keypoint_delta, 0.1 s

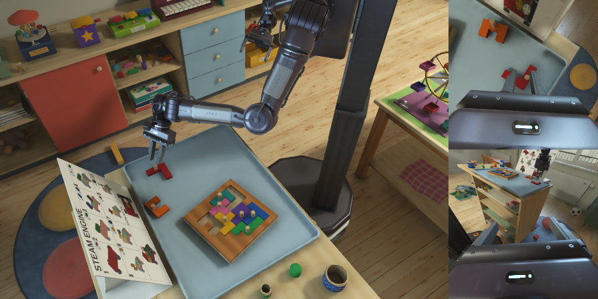R 94 909 1423, -39 30 -87, -92 -23 33, 110. L -297 954 835, -26 85 -45, -86 1 52, 29. Base. Camera 1036, -4 74 67, 100 5 0

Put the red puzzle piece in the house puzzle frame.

R500500500500500500500500500 L493506505495499506493500502 B500500500
